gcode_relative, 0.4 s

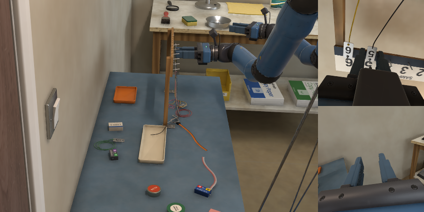R 630 -422 1008, 98 19 -6, 19 -98 0, 36. L 635 1 1007, 81 58 -4, -58 81 0, 28. Base. Camera -421 1575 1737, 52 -72 -45, -80 -60 4

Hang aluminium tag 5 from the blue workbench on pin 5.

T2 G91 G1 X-8.5 Y-6.3 Z0.6 A0.0 B0.0 C0.0 S35.6
